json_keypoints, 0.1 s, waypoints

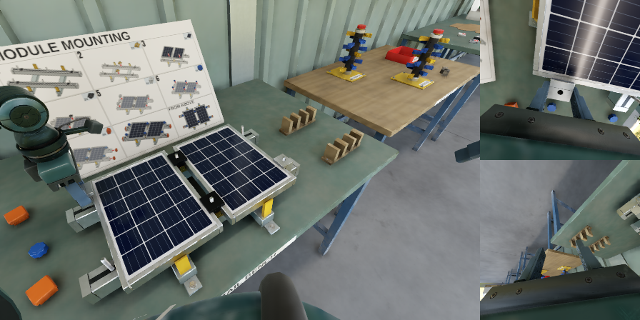R 439 -351 262, 51 0 -86, -2 100 -1, 60. L 366 405 118, 0 1 -100, -70 -71 0, 40. Base. Head 8 43. Camera 111 12 506, 72 11 -68, 15 -99 0
{"right": {"points": [377.3, -350.6, 364.7, 439.3, -390.8, 262.1, 437.8, -311.1, 261.0]}, "left": {"points": [366.5, 404.2, 237.7, 345.0, 383.6, 117.7, 387.0, 426.2, 117.8]}, "base": [0.0, 0.0, 0.000], "head": [0.148, 0.750]}

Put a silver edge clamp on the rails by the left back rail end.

{"right": {"points": [377.3, -350.7, 364.6, 439.3, -390.9, 262.0, 437.8, -311.2, 260.9]}, "left": {"points": [366.4, 404.4, 229.9, 358.5, 397.3, 109.9, 373.2, 412.3, 109.9]}, "base": [0.3, -0.1, 0.001], "head": [0.144, 0.750]}
